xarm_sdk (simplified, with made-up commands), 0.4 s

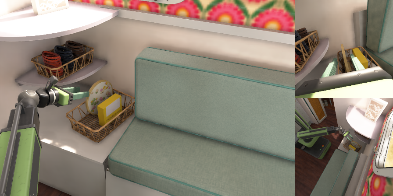R 755 315 185, 90 -24 -36, -25 -97 1, 50. Camera -13 -311 836, 76 30 -58, 38 -92 2
arm.set_servo_cartesian([755.0, 314.5, 185.3, 177.7, -69.0, -12.1])
arm.set_gripper_position(387)

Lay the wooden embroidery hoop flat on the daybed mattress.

arm.set_servo_cartesian([784.2, 306.8, 162.6, 179.1, -63.9, -12.3])
